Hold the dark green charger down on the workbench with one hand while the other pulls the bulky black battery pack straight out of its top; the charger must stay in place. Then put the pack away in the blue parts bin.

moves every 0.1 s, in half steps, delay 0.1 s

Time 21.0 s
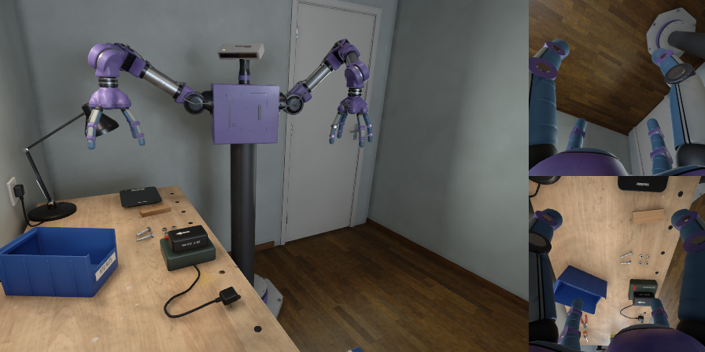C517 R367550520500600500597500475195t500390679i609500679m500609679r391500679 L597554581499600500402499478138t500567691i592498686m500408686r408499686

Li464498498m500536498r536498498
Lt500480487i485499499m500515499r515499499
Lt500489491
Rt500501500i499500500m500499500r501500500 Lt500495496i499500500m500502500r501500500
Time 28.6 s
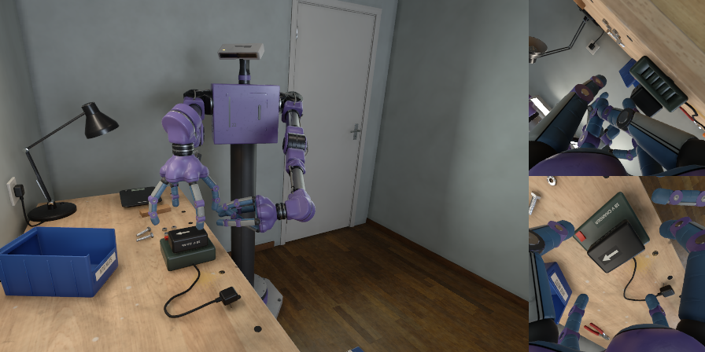C517 R445592458500600500559500419164t500408679i592500679m500592679r408500679 L469612490401514493514599499000t500472660i532495689m499464690r468496689

R499506501t500506500i495500500m500495500r506500500 L496502499
R499514501 L483504498499498501500t500500499m500502499
R499524501i495500500m500495500 L469504499497496503500t500500499
R497532503i495500500m500495500r506500500 L460508499497496503500
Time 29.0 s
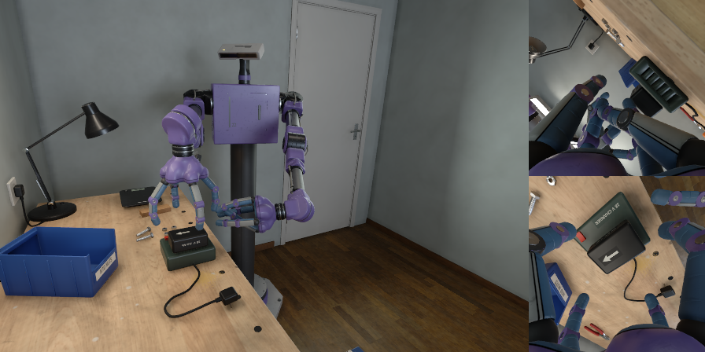C517 R445593458500600500559500419159t500411679i590500679m500590679r411500679 L468612490401514493514599499000t500472660i532495689m499464690r468496689

R499536504i495500500m500495500r506500500 L457510497499494504500t500498498
R499536504500498500500t500501500i495500500m500495500r506500500 L456512495499494501500t500499499
R500536503t500503500i495500500m500495500r506500500 L460516497499494499500t500498499m500502500
R499536501t500504500i495500500m500495500r506500500 L467520498501496496500
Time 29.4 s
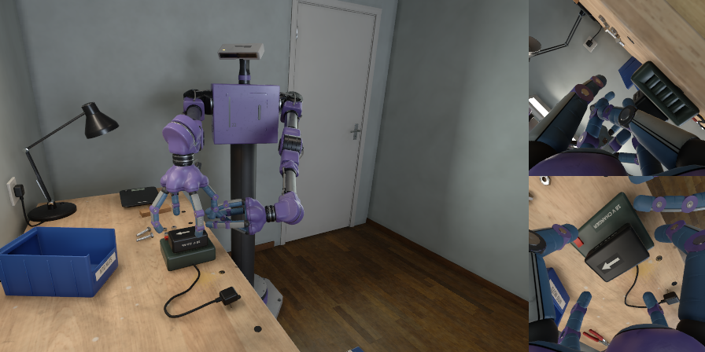C517 R445601459500600500560500420149t500414679i583500679m500583679r419500679 L458614489401511489511599498000t500472659i532495689m499465689r468496689

R500534500t500504500i495500500m500495500r506500500 L477522498502496494500
R500534500t500504500i495500500m500495500r505500500 L490516499502498494500t500499499m500502500
R500530500t500504500i495500500m500495500r505500500 L497514500501500496500
R500524500t500504500i495500500m500495500r505500500 L500512500500500494500
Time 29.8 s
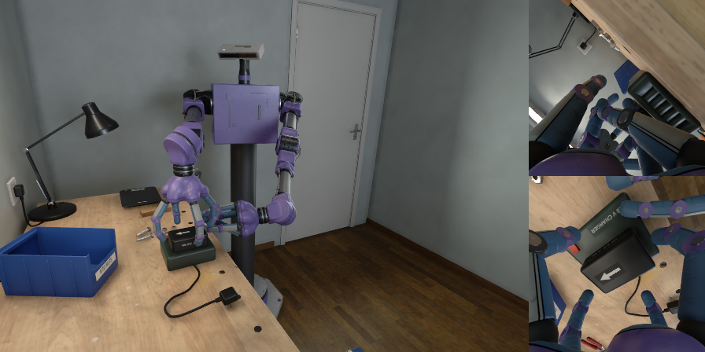C517 R444609459500600500560500420139t500419679i578500679m500578679r425500679 L453618489402515487515599499000t500471659i532495689m499463690r468496689

R500518500t500504500i495500500m500495500r505500500 L500512500501500493500
R500512500t500504500i495500500m500495500r505500500 L501514499501500493500
R500508500t500505500i495500500m500495500r505500500 L503516500502498494500m500504499r500504500
Rt500505500i495500500m500495500r505500500 L504518501504500493500
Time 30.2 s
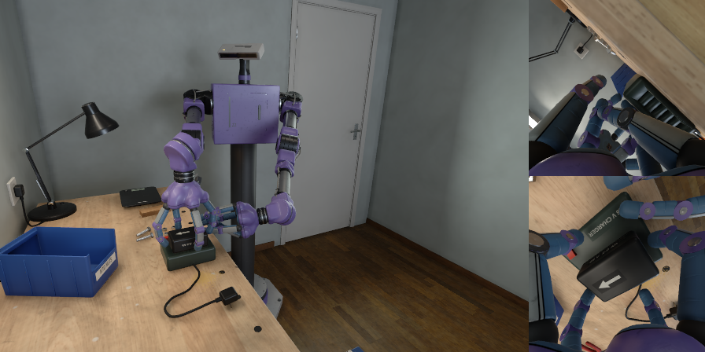C517 R444613459500600500560500420128t500424679i572500679m500572679r431500679 L453621489403519487519598499000t500472660i532495689m499463690r468491689

Rt500505500i495500500m500495500r505500500 L504516501504500493500t500499499r499507501
Rt500505500i495500500m500495500r505500500 Lm500502500
Rt500505500i495500500m500495500r500500501 L501510501t500500501r501512501
Rt500505500i495500500m500495500r499500500 Lr501514501
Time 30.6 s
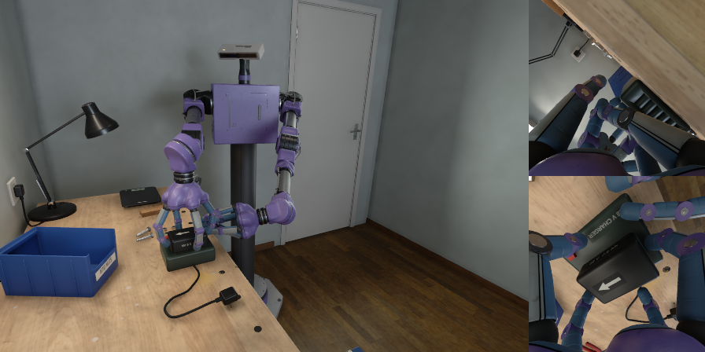C517 R444613459500600500560500420116t500430679i566500679m500566679r435500679 L454622489403522487522598500000t500472660i532495689m499464690r467485689

Rt500505500i495500500m500495500 Lt500499499m500505499r501516501
Rt500505500i501500500m500495500 Lt500498498r500518501
Rt500505500i501500500m500495500 Lt500498498r499519501
Rt500505500m500495500 Lt500499499m500504499r499521501
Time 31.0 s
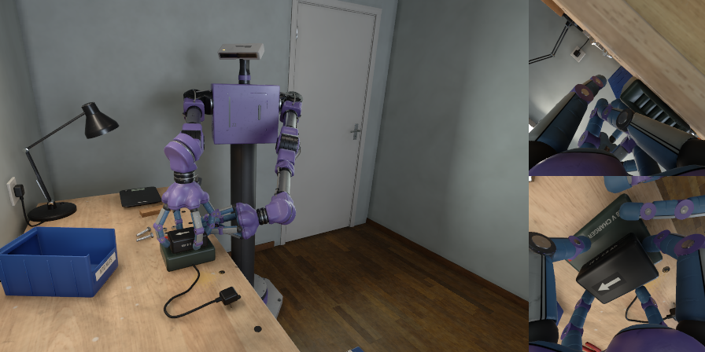C517 R445613459500600500560500420104t500436679i563500679m500561679r434500679 L454622489403522487522598500000t500472660i532495689m499463691r468485689

Rt500505500m500495500 Lr498522501
Rt500505500m500495500 Lr499523500
Rt500505500m500495500 Lm500503499r498524500
Rt500505500m500495500 Lt500500499r499525500
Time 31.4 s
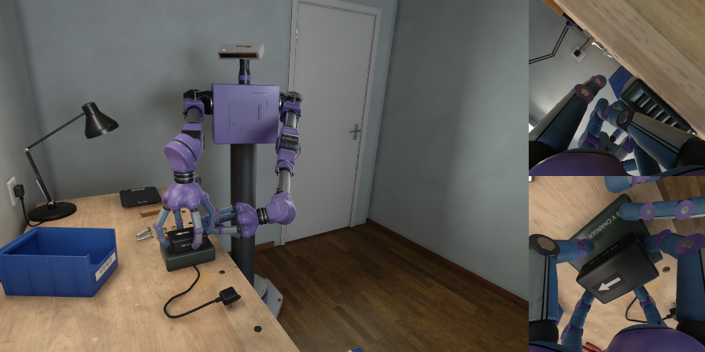C517 R444613459500600500560500420093t500443679i564500679m500555679r434500679 L454622489403521487522598499000t500472660i532495689m499464690r468487689

Rt500505500m500495500 Lm500502499r500526500
Rt500505500m500495500 Lm500501500r500527500
Rt500505500m500495500 Lt500497497m500501500r500528500
Rt500505500m500495500 Lt500498499m500499500r500529499
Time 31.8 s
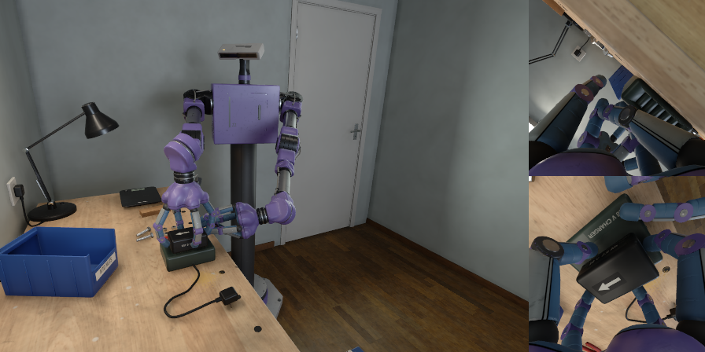C517 R444613459500600500560500420080t500449679i564500679m500549679r434500679 L454622489403521487521598499000t500472660i532495689m499464690r468488689

Rt500504500m500495500 Lm500501500r500529499
Rt500504500m500501500 Lt500497498r499530499
Rt500504500m500501500 Lt500499499m500506499r500531499
Rt500504500 Lt500499499m500502500r500532499
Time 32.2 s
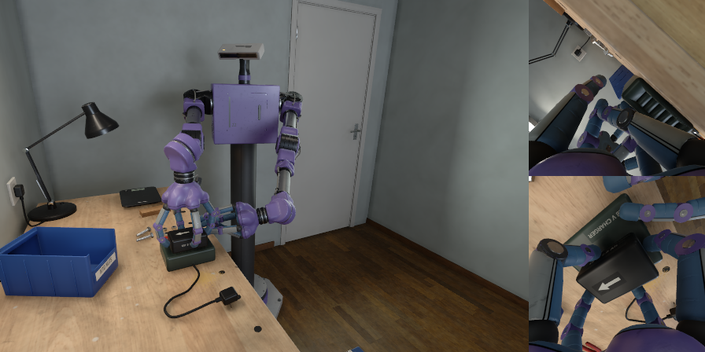C517 R445613459500600500560500420072t500455679i564500679m500546679r434500679 L454621489403521487521598499000t500471659i532495689m499462690r468490689

Rt500504500 Lm500503500r500533499
Rt500511496i482500497m500482494r518500497 Lt500499499m500503499r499534498
Rt500524489i461500489m500463483r539500489 Lm500505499r499535498
Rt500535480i445500477m500448470r555500478 Lm500505499r497536498
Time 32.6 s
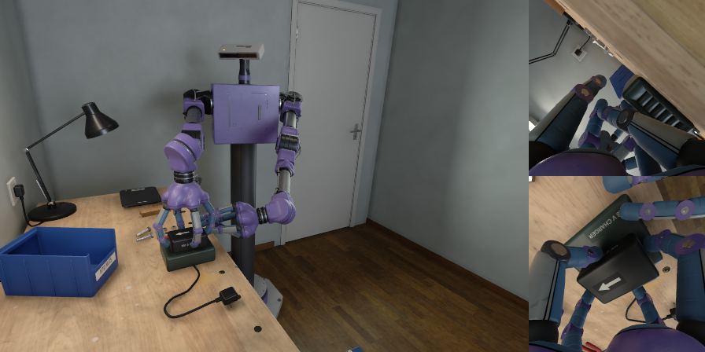C517 R444613459500600500560500420069t500458679i563500679m500547679r436500679 L454621489403521487521598498000t500471660i532495689m499462691r469491690

Rt500534481i447500477 Lm500503499r499536497
Ri448500478m500450471 Lt500499499r498537497
R500496497 Lr499538497
R500492497 Lm500501500r499539497
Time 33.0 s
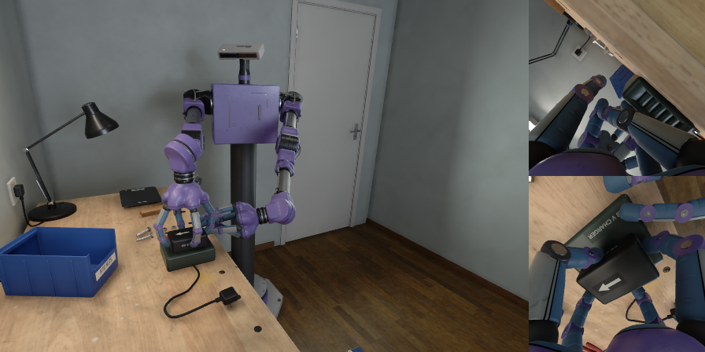C517 R444613459500600500560500420065t500459678i561500678m500545678r437500678 L454621489403520487521598498000t500471659i532495689m499464690r468491689

R501486499
R501482499 Lm500505499
R500478497 Lm500502500
R499486499 L503520505r498540497
R499488499
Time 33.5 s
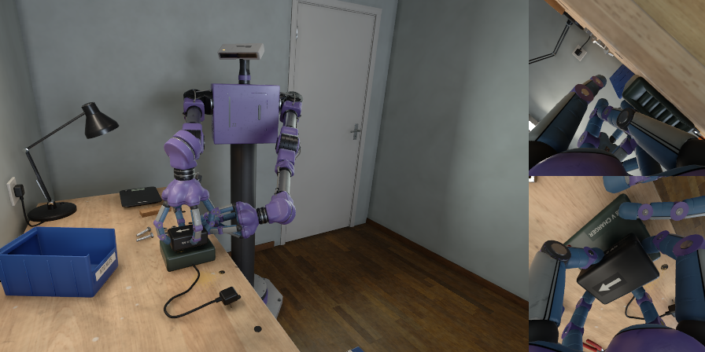C517 R445610459500600499560499420065t500460678i561500678m500545678r437500678 L454621489403520487521598498000t500471659i532495689m499463690r468491689

R500484500 Lm500504499
R501486499 Lm500505499
R501490499
Lm500503499
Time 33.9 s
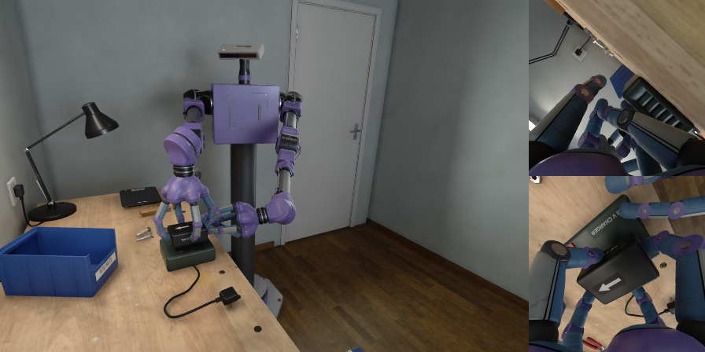C517 R444608459500600500560500420065t500460678i561500678m500545678r437500678 L454621489403520487521598498000t500471660i532495689m499463690r468491689

Lt500500499
R499500499
Lm500501500
Lt500498499m500501500
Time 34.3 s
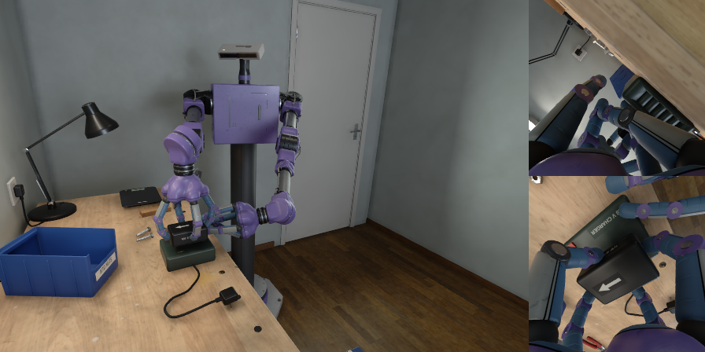C517 R445607459500600500560500420065t500460678i561500678m500545678r437500678 L454621489403520487521598498000t500472659i532495689m499464690r468491689

Lt500499499
R500500497 Lt500499500
hold
Lt500496497
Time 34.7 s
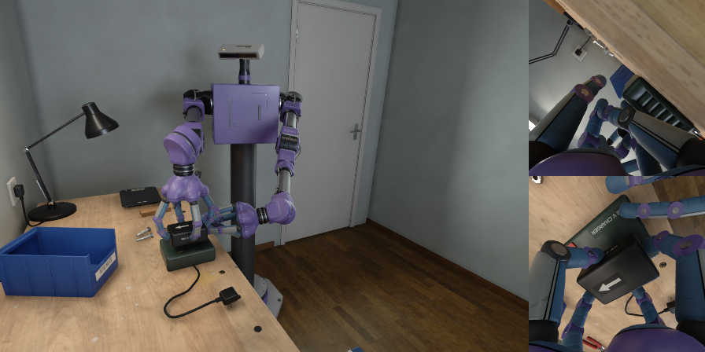C517 R444608459500600500560500420065t500460678i561500678m500545678r437500678 L454621489403520487521598498000t500472660i532495689m499463690r468491689

Lt500498499
hold
R501496499
R497480497 L502510504506498500500t500501501m500502500
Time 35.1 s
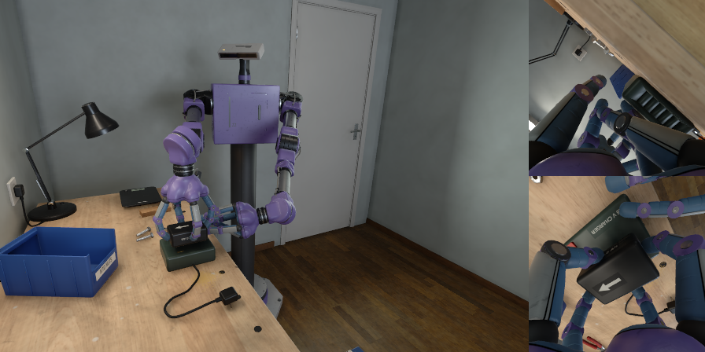C517 R444608459500600500560500420065t500460678i561500678m500545678r437500678 L454621489403520487521598498000t500471659i532495689m499463690r468491689

R493458493499500501500 L500500503503500505500t500500499
R472440483493502505500 L500490503503500508500r499538496
R452432473491504508500 L503488503503500508500t500499499m500505499
R433440464488504511500 L514486502503502508500m500506499r499530495
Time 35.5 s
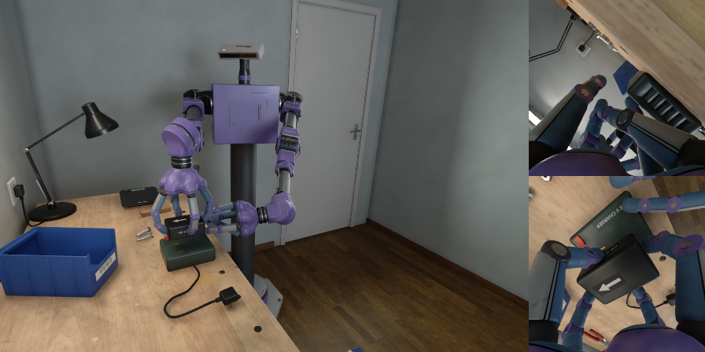C517 R442600457498600498559499420065t500460678i561500678m500545678r437500678 L453618489402515487516599497000t500472660i532495689m499462691r468505690

R422454458487504512500 L529486504502504507500t500501501r499523496
R415468457487504515500 L540488503502504504500t500498498r501516497
R412476457485506516500 L544490505503506500500t500498498r501508498
R411482458485504516500 L546488506504506498500t500499499r502503499
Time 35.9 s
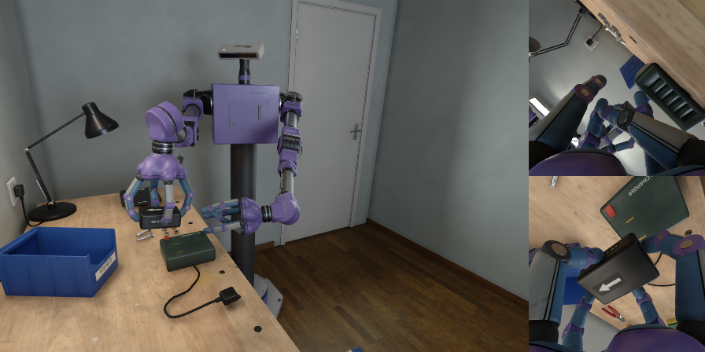C517 R428591450491599490557497418065t500460678i561500678m500545678r437500678 L456614489401509489510599496000t500472661i532495689m499463691r466522688

R410486460484502518500 L544486505503506500500m500504499r501486502
R408486461484500518500t500532483i448501478 L543486506501506499500r500476503
R410488463484500521500 L543486506501506499500t500500499r500478502
R409488464486498522500 L543486506501506499500m500503499r500487501
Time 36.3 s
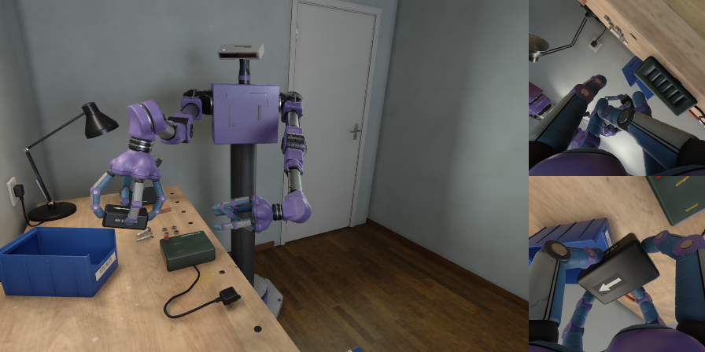C517 R405587440477595480556496417065t500460678i561500678m500545678r437500678 L467611490401510493511599497000t500472660i532495689m499464691r468514689

R407488466486496522500 L542488507501506499500r500490500
R406488467487496523500 L537490506501504499500t500498498
R409486470487494526500 L530492505501504499500m500501499
R422486473490494523500 L520494504
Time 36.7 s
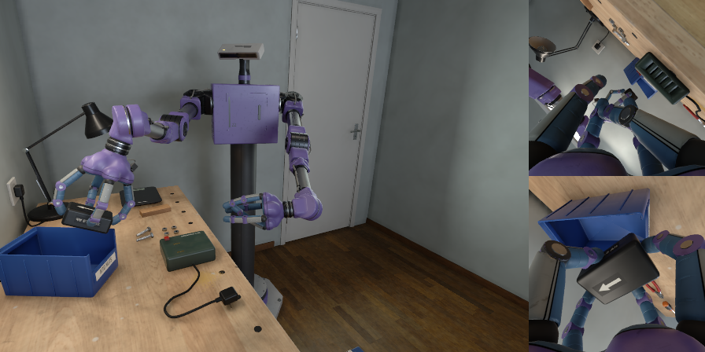C517 R385584433463588471558498419065t500460678i561500678m500545678r437500678 L476609491401512497512599498000t500473660i532495689m499465690r468497689

R435488480491494519500 L513494503501502499500
R454490486494494516500 L507498504t500504504
R471494490495496512500 Lt500504504m500502500
R487496494
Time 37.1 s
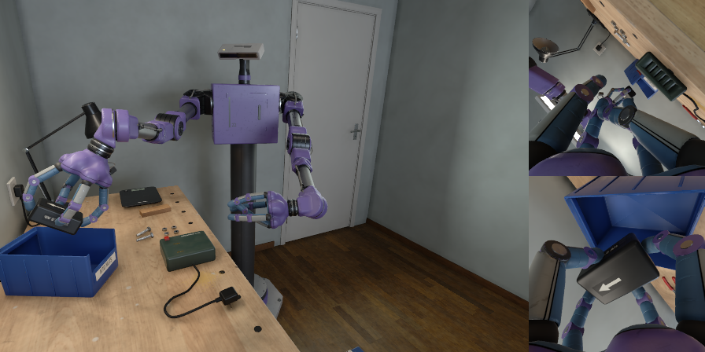C517 R370582429452580465562502421065t500460678i561500678m500545678r438500678 L479608492401513499513599498000t500472660i532495689m499465689r468496689

Lt500495497m500504500
R500498500i448502478m500451472 Lm500503500
Lt500498498m500502500
Lt500497497
